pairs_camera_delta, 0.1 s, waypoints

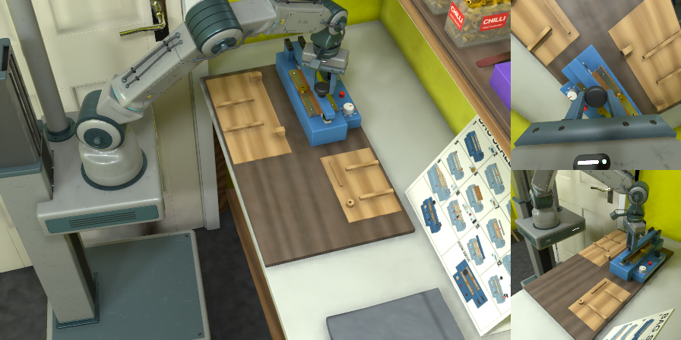R 176 -218 1803, 0 65 76, -96 -22 19, 40. Camera 1383, 0 -65 -76

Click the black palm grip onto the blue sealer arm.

position x=+0 y=+1 z=+1 rotation rx=+0.2 ry=-0.2 rz=-0.1 grip=-10
